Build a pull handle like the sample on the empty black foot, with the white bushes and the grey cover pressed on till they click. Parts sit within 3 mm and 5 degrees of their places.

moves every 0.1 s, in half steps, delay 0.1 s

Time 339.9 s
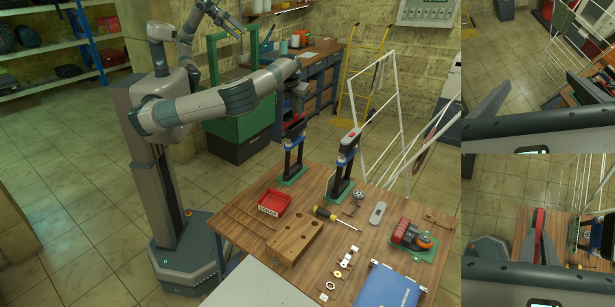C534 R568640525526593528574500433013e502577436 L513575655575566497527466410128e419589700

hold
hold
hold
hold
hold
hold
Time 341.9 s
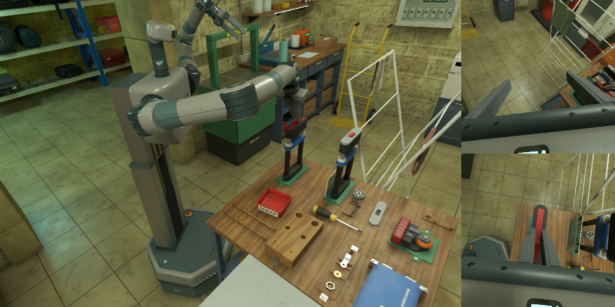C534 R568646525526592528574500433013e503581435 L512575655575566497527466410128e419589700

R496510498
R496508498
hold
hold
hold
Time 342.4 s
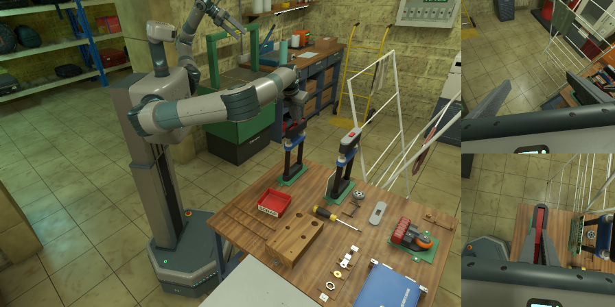C534 R568648525526592528574500432013e504582435 L512575655575566497527466410128e419589700

R499498497500500500517
hold
hold
R496498498
hold
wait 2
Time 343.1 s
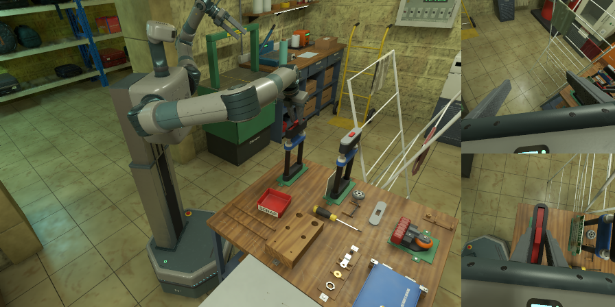C534 R568648525526593528574500432030e504582435 L512575655575566497527466410128e419589700

hold
R498478499
R498458499
R496442498
R496442498
R497456497
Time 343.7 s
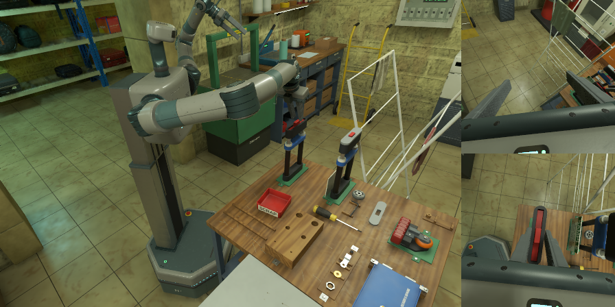C534 R568642525526593528574500432030e503580435 L512575655575566497527466410128e419589700

hold
hold
hold
hold
hold
B501500501
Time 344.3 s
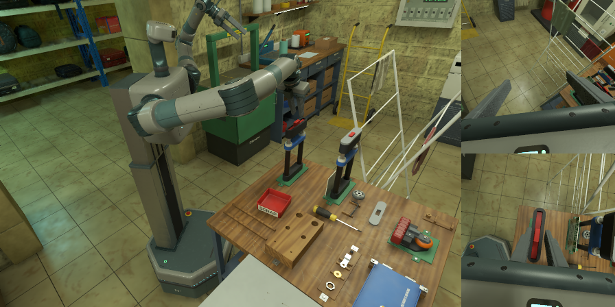C534 R568638525526593528574500433030e502577436 L513575655575566497527466410128e419589700

B506501510
B517503527
B528505544
R505504502 B536507556
B538508560
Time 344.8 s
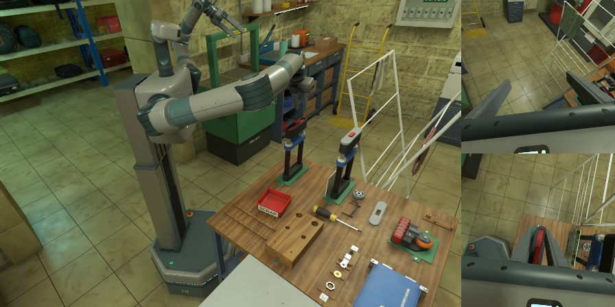C534 R577638539523592530580500440030e517578443 L509575663575566505535466413128e414589700

B536508557
B529506547
B519504531
B507501513
hold
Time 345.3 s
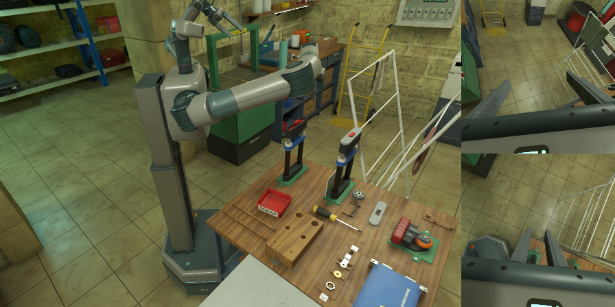C534 R592639569517593533589500454030e550577465 L505576680573566517549466420128e402589699

hold
hold
hold
hold
hold
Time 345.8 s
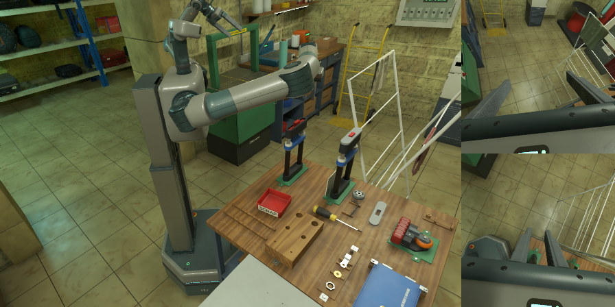C534 R591638568518593533589500454030e550577465 L504575679573566517549466420128e402589699

hold
hold
hold
hold
hold
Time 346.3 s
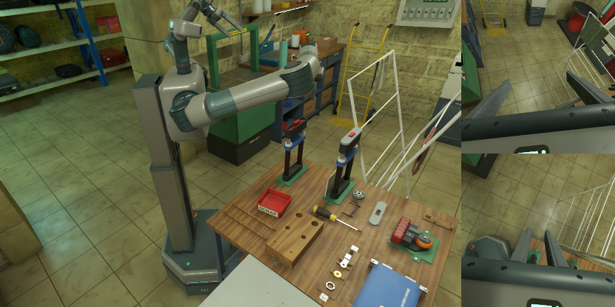C534 R591638568518593534589500454030e550577465 L503575679573566517549466420128e402589699

R507498479
R516496454501502498503
R530494422
R541492398503504499500
R551492380503504499500
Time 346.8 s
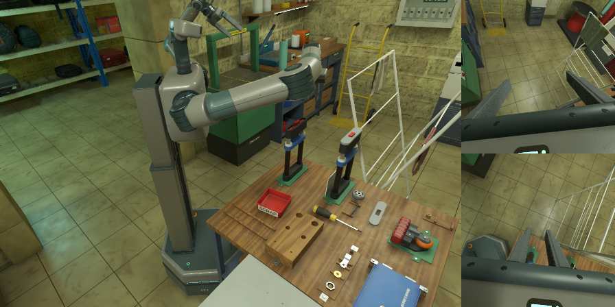C534 R594638561519592534588499453033e550578461 L504575679573566517549466420128e402589699

R555492371503504499504
R556492367503504499500
R557492366503506499500e474518421
R555492365e471516426
R555492365501506498504
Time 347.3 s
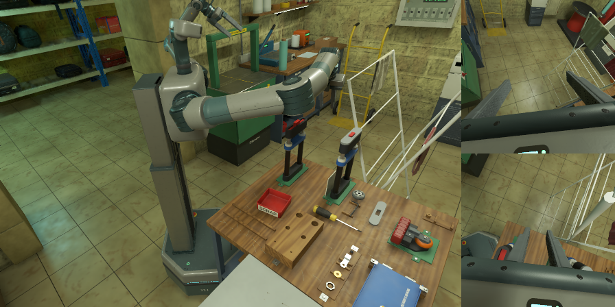C534 R606637536520592535587500450037e545583443 L504575679573566517549466420128e402589699

R556492363
R558494364501506498500
R558494364
R557492366503506499503
R555492365
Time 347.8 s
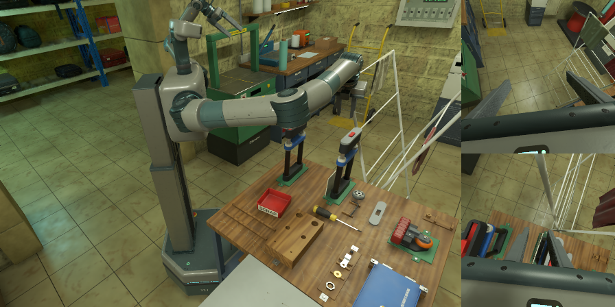C534 R617636509522591535585500448044e540586430 L504575679573566517549466420128e402589699

R555492365501506498500
R556494363501506498500e486512476
R557492366502506496504e495506487
R557494366
R557500366502504496500
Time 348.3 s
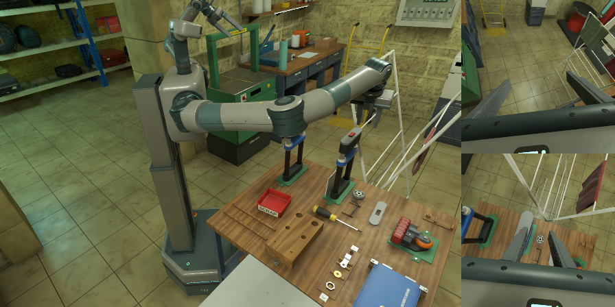C534 R629634483524590536583500445048e537590424 L504575679573566517549466420128e402589699

R555516369503506499500
R554534373503508499503
R547562388501508498500
R539588406502508496500
R528612431 L496498498
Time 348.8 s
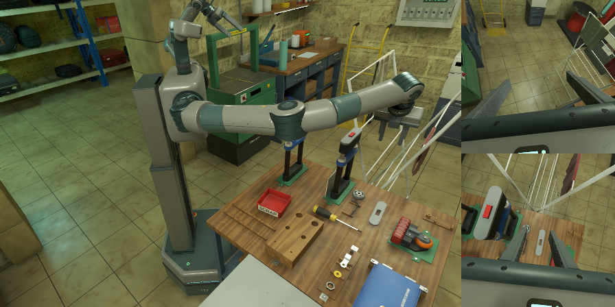C534 R640640458526589537581501442051e539594426 L504575679573566517549466420128e402589699

R518628453502506496500
R509638474502506496500
R503642488
R500642496501506498500
R498642499501506498500
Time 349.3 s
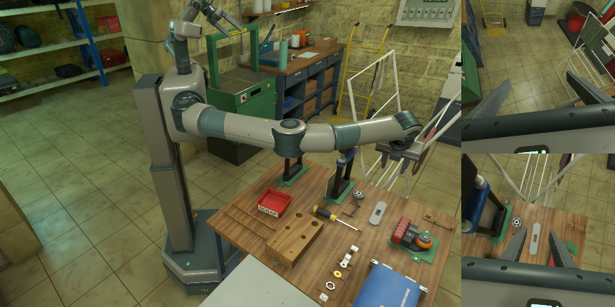C534 R643667450529588537579500439051e539608423 L504575679573566517549466420128e402589699

R498642499503506499500
R498642499e502572510
R498640499503504499500e505570518
R498632499501504498500
R498608499501504498500
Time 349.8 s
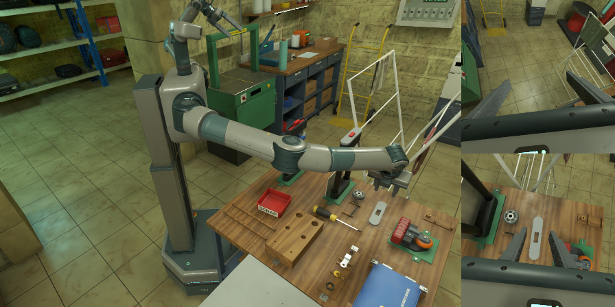C534 R644695450530588537577501436051e539622423 L504575679573566517549466420128e402589699

R497584501
R498550499501502498500
hold
hold
hold
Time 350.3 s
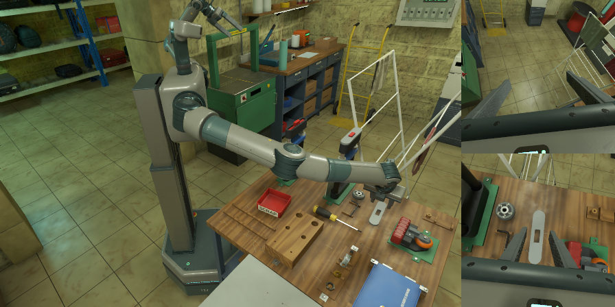C534 R644709450531587537576500435051e539631426 L504575679573566517549466420128e402589699

hold
hold
hold
R497498503
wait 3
R498512499
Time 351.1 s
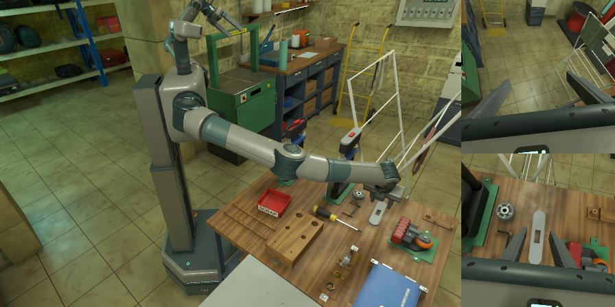C534 R644709451532587537576500435051e539631426 L504575679573566517549466420128e402589699

R497528497500498500500
R497548497500496500500
R495560496
R495558496500496500500
R496548498
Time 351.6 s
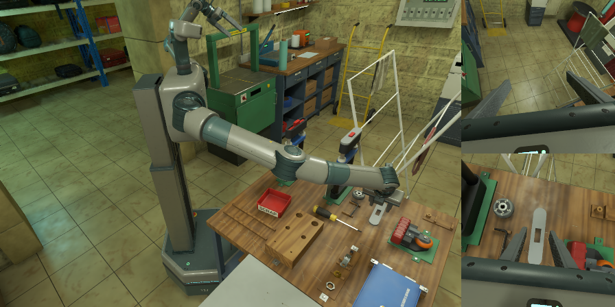C534 R643715450531587538577500436051e540635429 L504575679573566517549466420128e402589699

R496530498
hold
hold
hold
hold
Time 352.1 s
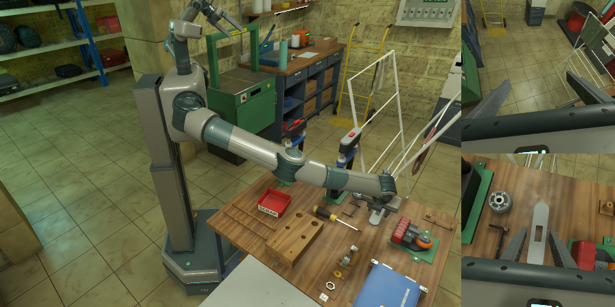C534 R643722450530587538578500437051e541639433 L504575679573566517549466420128e402589699

R498498499500500500460
R498498499500500500460
R498498499500500500461
hold
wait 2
R496476498
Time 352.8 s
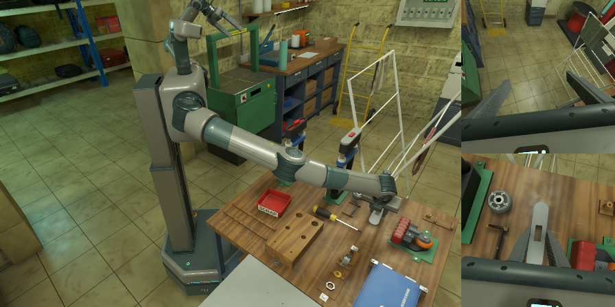C534 R643722450530587538578500437035e541639433 L504575679573566517549466420128e402589699

R496452498
R498414499
R496386500
R497366501
R496356500500502500500
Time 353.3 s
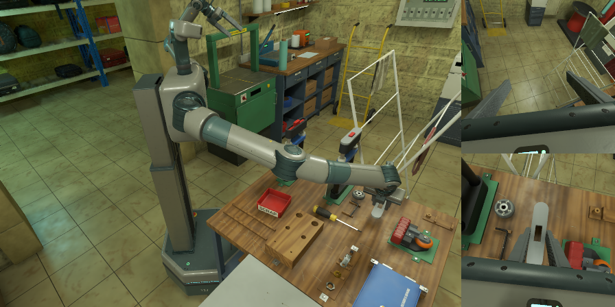C534 R644709450531587538578500437035e540633428 L504575679573566517549466420128e402589699

R496354500
R496352498
R497350501
R497350501
R497350501e499422502
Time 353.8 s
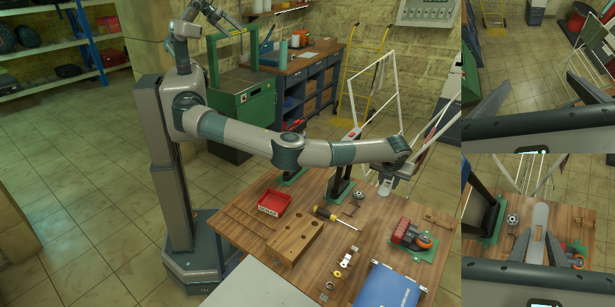C534 R643680450531587537577500436035e537618421 L504575679573566517549466420128e402589699

R495352502500502500500e498420504
R488352508
R477356518
R461364533
R445378550
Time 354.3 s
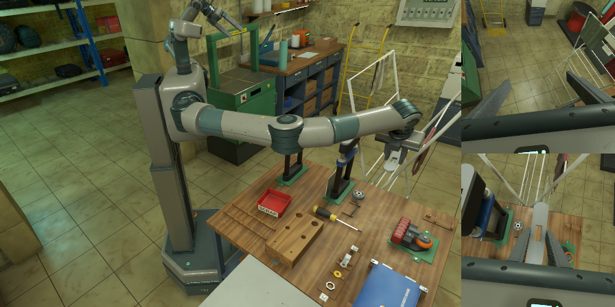C534 R642651452531588537576500435035e536602420 L504575679573566517549466420128e402589699

R427400566500502500500
R413420579
R401444590
R396462596502500501500
R393476599
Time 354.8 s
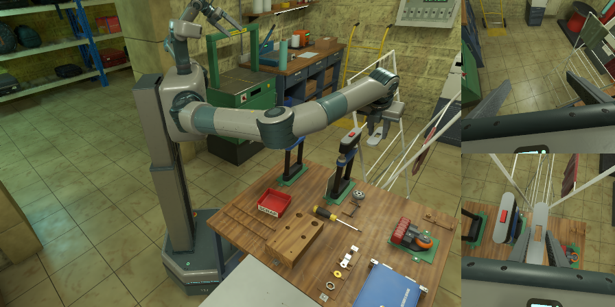C534 R627634466532588536575499434035e528592413 L504575679573566517549466420128e402589699

R392482601e466482472
R392484601502500501500e475478482
R391484603e481476489
R391484603502500501500e488476497
R391484603
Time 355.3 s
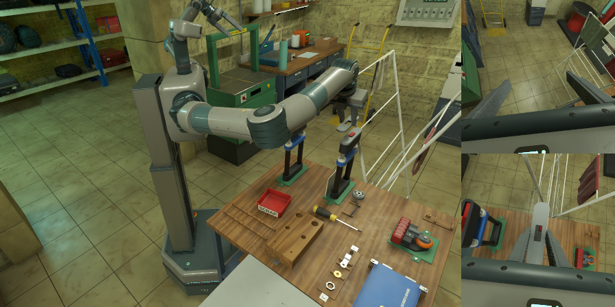C534 R606630486533587536575499434035e521588407 L504575679573566517549466420128e402589699

R392484601502500501500
R392486601
R392484601502500501500
R392486601e513458530
R393490599502502501500
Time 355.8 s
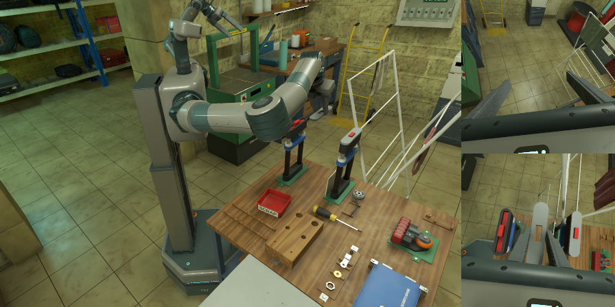C534 R585627507533587536574499433035e521583409 L504575679573566517549466420128e402589699

R396504596
R416538577
R439570554
R463584530
R482574512
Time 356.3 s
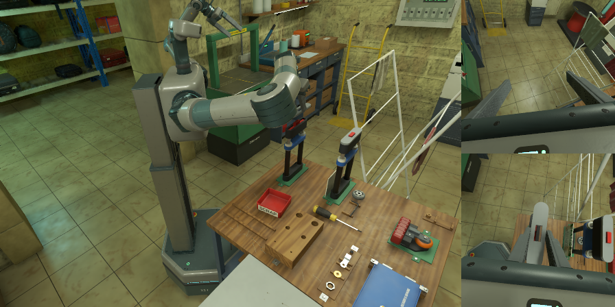C534 R569633523533587536574499433035e526577416 L503575679573566517549466420128e402589699

R490548502
R496524498500500500500
R496508498
hold
hold
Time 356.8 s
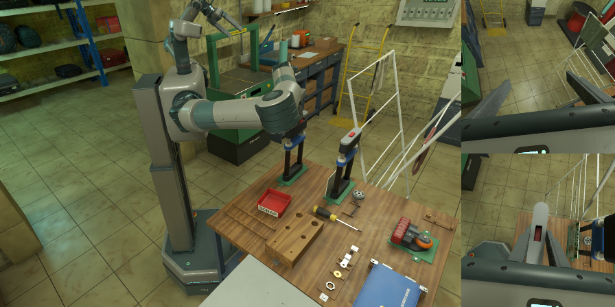C534 R567641524533587536574500433035e528582417 L504575679573566517549466420128e402589699

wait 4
R497498497
hold
hold
R498500495
R500504496e498496499
R500506496
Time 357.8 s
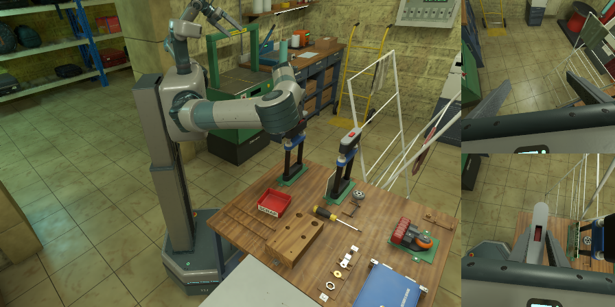C534 R567641524533587536574500433035e528582417 L504575679573566517549466420128e402589699

R499508497
R497510497
R497512497
R497512497
R498512499
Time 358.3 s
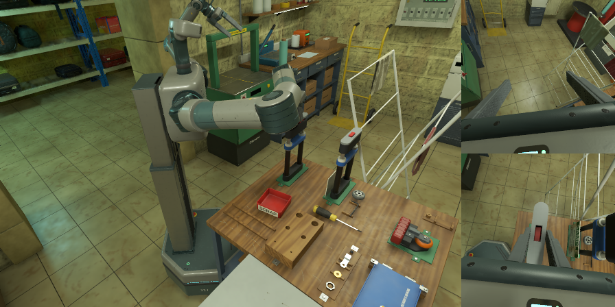C534 R567644524533587536574500433035e528582416 L504575679573566517549466420128e402589699

R498512499
R498512499
R496510498
hold
hold
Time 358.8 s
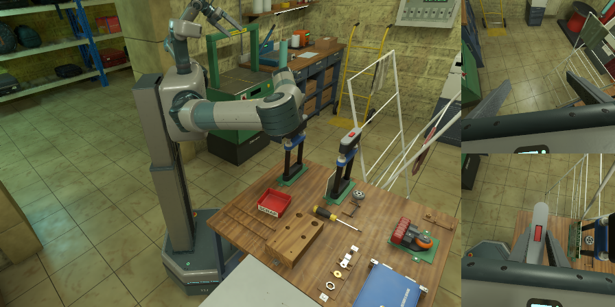C534 R568646524533587536574500433035e529584416 L504575679573566517549466420128e402589699

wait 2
R498500499
R498502499
R498506499
R499506497
R499506497
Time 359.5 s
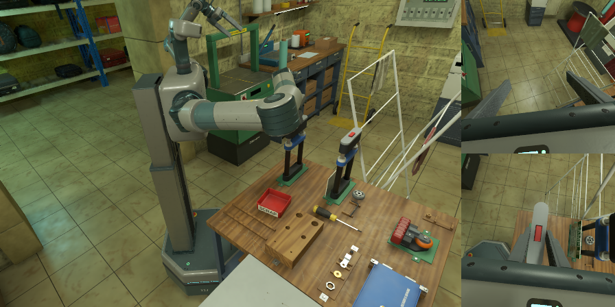C534 R567647524533587536574500433035e529584416 L504575679573566517549466420128e402589699

R497506497
R496508498
R498512499
R499514497
R499516497
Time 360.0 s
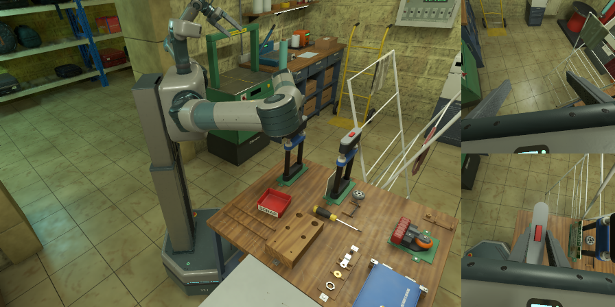C534 R567647524533587536574500433035e529585416 L503575679573566517549466420128e402589699

R499520497
R499522497
R500524496
R498526495
R498530495
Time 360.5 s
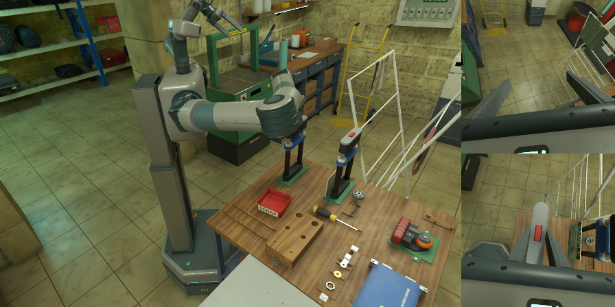C534 R567648524534587537574499433035e529585416 L503575679573566517549466420128e402589699

R499500497499500502500
hold
hold
hold
hold
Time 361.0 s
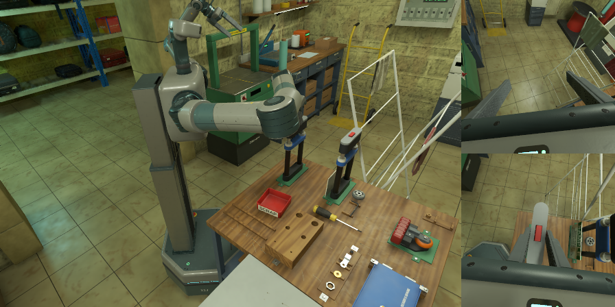C534 R568648524534587537574500433035e529586416 L504575679573566517549466420128e402589699

hold
R497500497497500501517
R497500497
hold
hold
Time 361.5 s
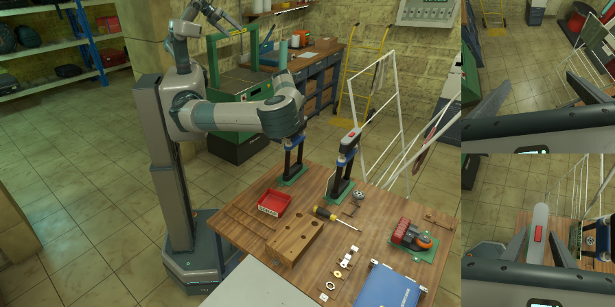C534 R568648524533587536574500433052e529586416 L504575679573566517549466420128e402589699

hold
hold
R498478499500500500503
R497454497500500500507
R491420491
R480400480500500500506e467450485
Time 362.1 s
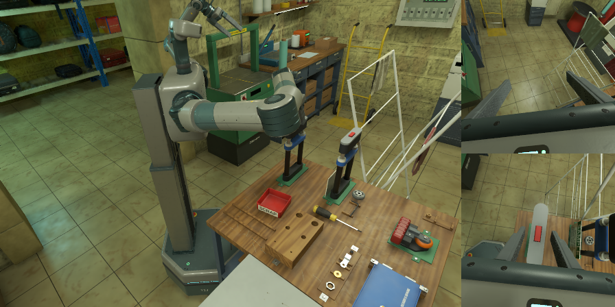C534 R568645524533587536574500433059e529584416 L504575679573566517549466420128e402589699

R458400455
R437414431500500500504
R422436415
R418456409
R428470420
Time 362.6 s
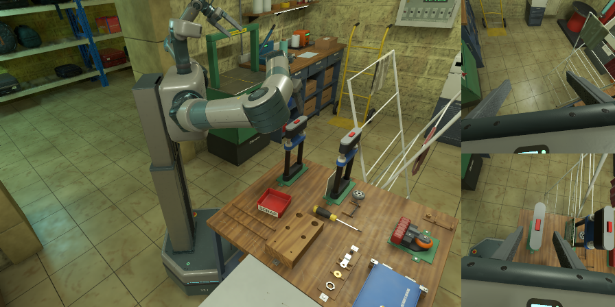C534 R559628515533587536574499433069e518577409 L504575679573566517549466420128e402589699

R442480437
R464490462499500502500
hold
R492498494
hold
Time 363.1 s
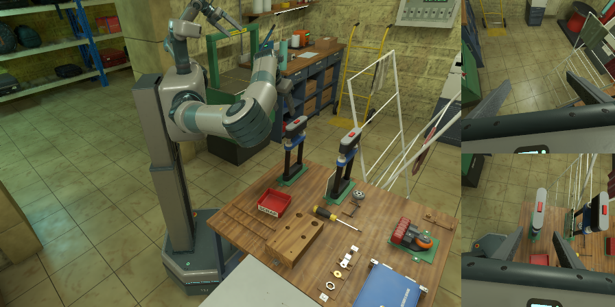C534 R549624504533587536574500433069e507580399 L504575679573566517549466420128e402589699

hold
hold
hold
hold
hold
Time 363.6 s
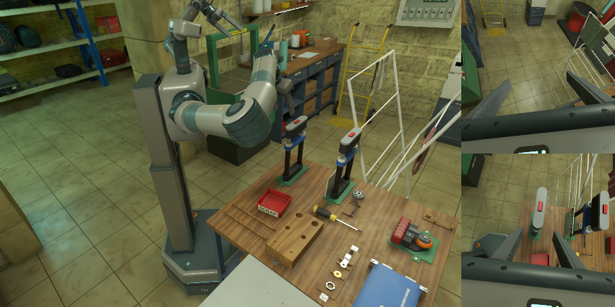C534 R549624504533587536574500433069e506580399 L504575679573566517549466420128e402589699

hold
hold
hold
hold
hold
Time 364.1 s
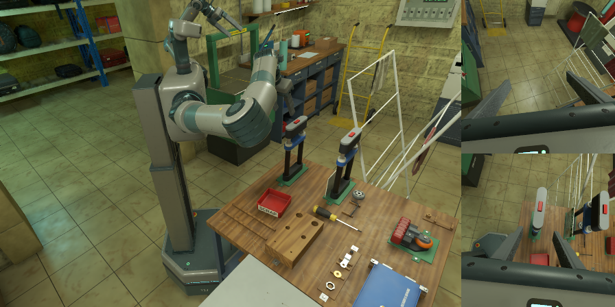C534 R549624504533587536574500433069e506580399 L504575679573566517549466420128e402589699

done
